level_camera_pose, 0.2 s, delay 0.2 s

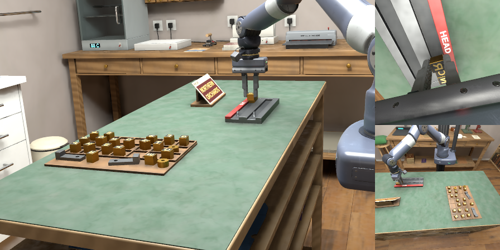R 195 332 1571, 0 100 0, -93 1 37, 23. Base. Camera 1243, -2 26 96, 100 6 0
R549583643500600500407501537023 B500500500

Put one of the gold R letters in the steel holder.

R549586643500600500407501537000
